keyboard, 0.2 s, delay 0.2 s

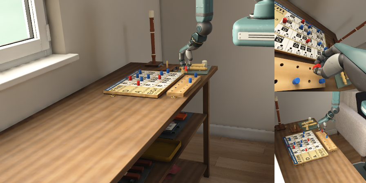R 225 447 1732, 0 100 0, -58 0 81, 7, tips 15 35 124, 24 57 125, 6 57 125. Base. Camera 1318, -2 31 95, 100 7 0

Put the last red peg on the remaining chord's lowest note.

> a36 f6 w5 q3 x7
